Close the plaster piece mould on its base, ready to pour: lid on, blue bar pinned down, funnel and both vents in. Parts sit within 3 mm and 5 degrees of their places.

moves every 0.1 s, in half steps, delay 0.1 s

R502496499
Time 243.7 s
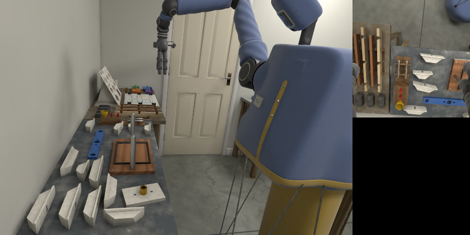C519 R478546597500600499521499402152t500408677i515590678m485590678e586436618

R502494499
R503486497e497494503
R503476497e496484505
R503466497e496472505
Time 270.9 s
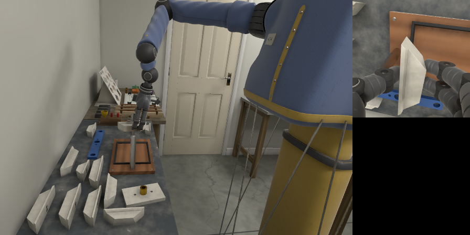C519 R459609513478597510523515404028t500476676i515526678m485526678e482463595

R506558500e511574520
R504536501
R502514499
R502502499
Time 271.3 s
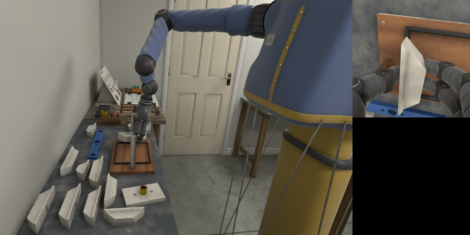C519 R459620513478597509522514404028t500476676i515526678m485526678e482477596

hold
hold
R502506499497500503500e516522523
R502516499493500504500e528532535
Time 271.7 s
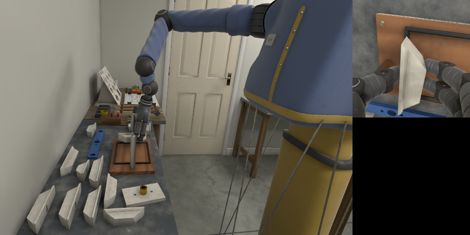C519 R459621513478597509523514404028t500476676i515526678m485526678e482478596

R504522501e525536530
R502520501t500525490i500478492e516532517
R502512499e510524507
hold
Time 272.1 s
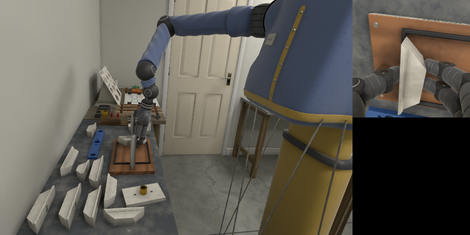C519 R459626513477597506522511403028t500476676i515526678m485526678e486485601

hold
hold
R502498499t500519493i500483494m500484495
Rt500506498i500494499m500495499
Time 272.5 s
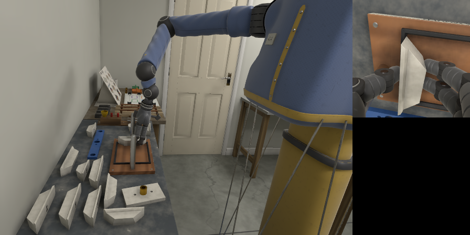C519 R459626513477597506522511403028t500476676i515526678m485526678e486485601

Rt500499500i500501500m500501500
Rt500498500i500502500m500502500
Rt500497500i500503500m500503500
Rt500496500i500504500m500504500
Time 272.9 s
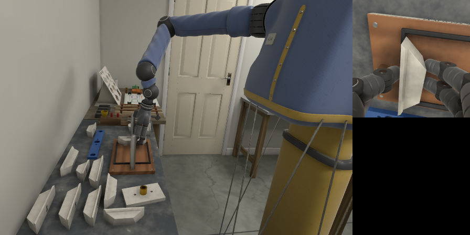C519 R459626513477597506522511403033t500474676i515529678m485528678e486485601

Rt500492500i500506500m500506500
Ri500504500m500503500
Ri500502500
hold
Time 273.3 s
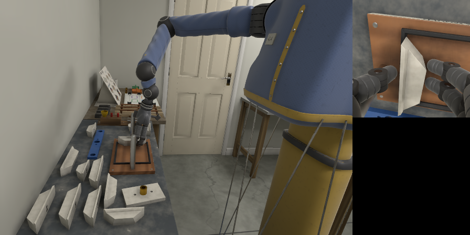C519 R459626513477597506522511403045t500466676i515534678m485533678e486485601

R502496499
R502488499
R502478499
R502462499
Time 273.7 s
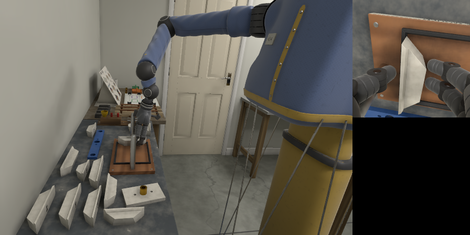C519 R459625513476597506522511403046t500465676i515534678m485533678e486485601

R502452499
R502456499
R502470499
R503486497
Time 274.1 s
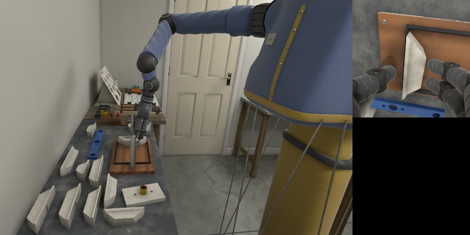C519 R459617513476597506522511403046t500465676i515534678m485533678e488481603

hold
hold
hold
R502484499t500504500i500496500m500496500
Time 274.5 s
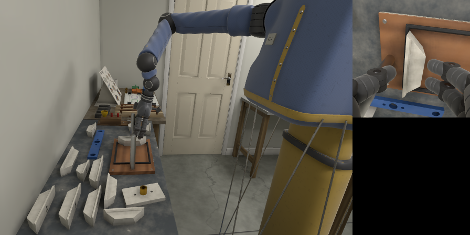C519 R459616513477597506522511403046t500465676i515534678m485533678e488480603

R502470499t500511500i500488500m500488500e505482504
R502446494500496500500t500511500i500488500m500488500
R499426489502492499500t500502500i500498500m500498500
R493406479505482497500t500510497i500492498m500492498
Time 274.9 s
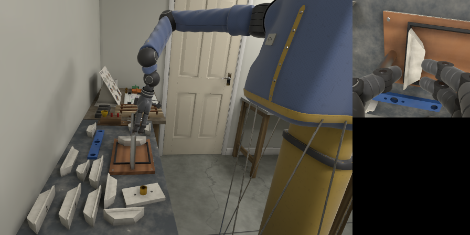C519 R459606512477597505525511404026t500475676i515524678m485523678e488474604

R490398464507472498500t500501500i500498500m500498500e491444487
R482404445509460498500t500511497i500490498m500491498e477440464
R474420424509450496500t500499502i500499501m500500501e464448444
R468450408513442498500t500504499i500496499m500496499e452466426
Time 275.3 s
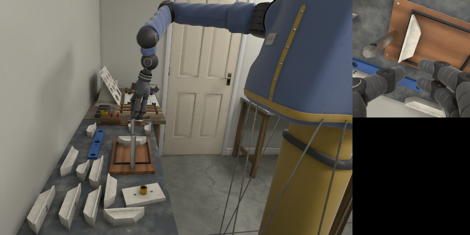C519 R456589504476597504546515413014t500481675i515518677m485518677e485465600

R464472394513438498500t500497502i500503501m500502501e445476409
R463502390515436500500t500498501m500502501e443496401
R463516390512436503500e450508405
R466532395511438505500e455522408
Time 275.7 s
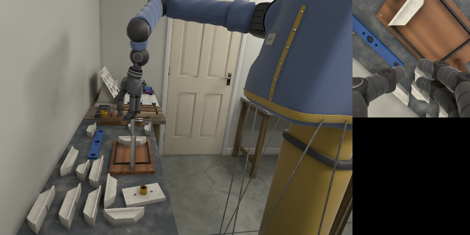C519 R448585482476597503580521444017t500479676i515519678m485519678e474459581

R468544399511440505500e461528412
R470556402509442507500e466536415
R470566408508444509500e473540426
R475576420506446508500
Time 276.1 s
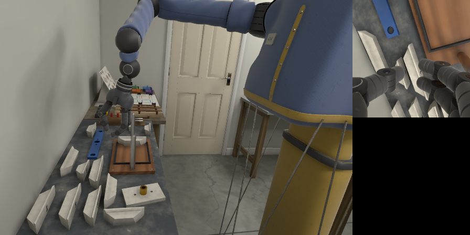C519 R439598459472596499595528490018t500479676i515520678m485520678e463465555

R476582431504452507500
R485580452502464507500
R492572471500476506500e495550482
R498552487499488504500
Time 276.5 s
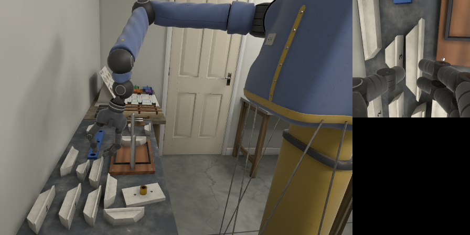C519 R435612447469595495594531516018t500479676i515520678m485520678e460474547

R501532496
R504516501
hold
R502498499499500502500
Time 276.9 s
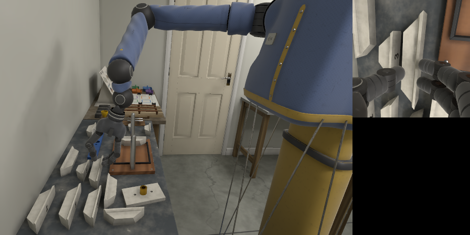C519 R435619446469595493593532519018t500479676i515520678m485520678e460479545

hold
hold
R502504501
R504512499
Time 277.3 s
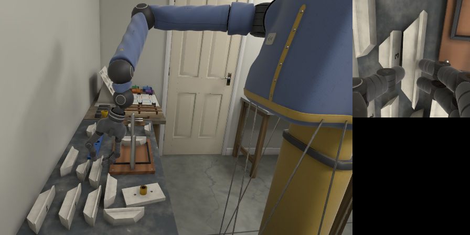C519 R435619446468595493593533519018t500479676i515520678m485520678e460479545

R504524499
R504530499
R502526499
R502518499
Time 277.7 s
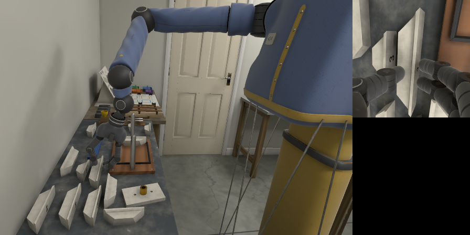C519 R435625447468595493593532519019t500479676i515520678m485520678e460483544

hold
hold
hold
Rt500505500i500495500m500495500
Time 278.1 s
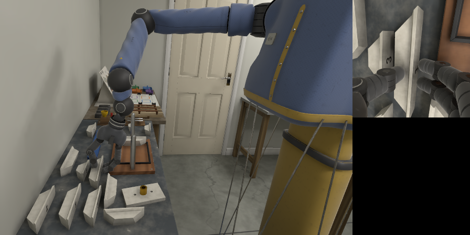C519 R435626447468595493593533518019t500479676i515520678m485520678e460485544

hold
Rt500505500i500495500m500495500
Rt500505500i500495500m500495500
Rt500505500i500495500m500495500
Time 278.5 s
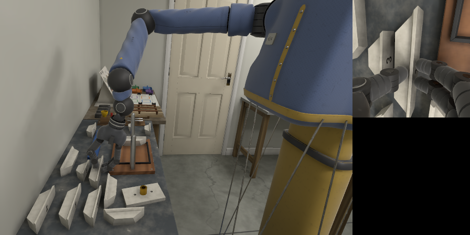C519 R435626447468595493593533518008t500484676i515515678m485515678e460485544

Rt500505500i500495500m500495500
Rt500499500i500498500m500499500
Rt500503498i500497498m500497498
Rt500507496i500495497m500494497
